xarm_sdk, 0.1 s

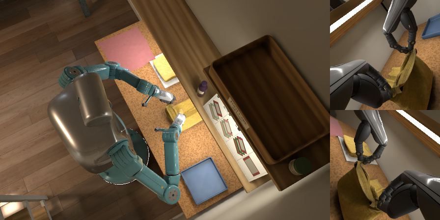R 411 -205 167, 13 6 -99, 90 40 14, 0, tips 16 43 122, 19 58 125, 4 58 125. L 433 -72 166, 11 -9 -99, -75 64 -14, 0, tips 15 -43 122, 19 -58 125, 4 -55 124. Base. Camera 108 -497 1698, 17 25 -95, 81 -59 -1
right.set_servo_cartesian([411.3, -205.3, 167.3, 171.8, 0.1, 114.0])
right.set_gripper_position(1)
right.move_thumb(15.5, 42.5, 122.4)
right.move_index(19.2, 57.7, 125.0)
right.move_middle(3.8, 57.5, 124.6)
left.set_servo_cartesian([432.9, -71.9, 166.3, -172.1, 0.1, -130.6])
left.set_gripper_position(0)
left.move_thumb(15.3, -43.3, 122.3)
left.move_index(19.2, -57.6, 125.5)
left.move_middle(3.7, -55.4, 123.7)
base.move(0.0, 0.0, 0.0)

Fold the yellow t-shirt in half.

right.set_servo_cartesian([411.3, -205.4, 167.2, 171.8, 0.1, 114.0])
right.set_gripper_position(0)
right.move_thumb(18.5, 64.0, 112.1)
right.move_index(19.7, 40.0, 117.5)
right.move_middle(4.3, 49.5, 120.6)
left.set_servo_cartesian([432.9, -72.0, 166.1, -172.1, 0.2, -130.6])
left.move_thumb(18.4, -65.1, 111.7)
left.move_index(19.6, -38.2, 117.2)
left.move_middle(4.2, -49.7, 120.9)
